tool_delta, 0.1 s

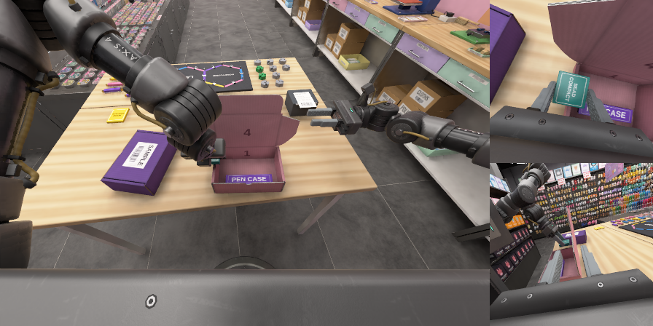R 210 350 427, -100 0 -3, -3 0 100, 36. L -110 437 347, -2 88 48, 100 1 3, 57. Base. Head 0 54. Camera 551, 0 81 59, 100 0 0

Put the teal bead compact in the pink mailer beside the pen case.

R500500500 L504568512499500500495
